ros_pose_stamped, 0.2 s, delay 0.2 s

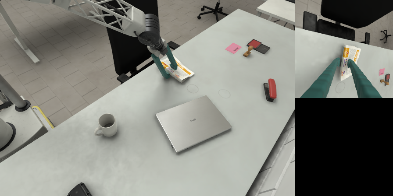R 498 981 795, 1 50 -87, 2 87 50, 44. Camera 943 306 1535, -41 45 -79, 70 71 4
pose: {position: {x: 0.4985, y: 0.9808, z: 0.7947}, orientation: {x: 0.009, y: 0.966, z: 0.259, w: 0.000}}
gripper: {position: 0.0440}

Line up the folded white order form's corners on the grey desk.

pose: {position: {x: 0.4975, y: 0.9804, z: 0.7944}, orientation: {x: 0.009, y: 0.957, z: 0.291, w: 0.001}}
gripper: {position: 0.0201}
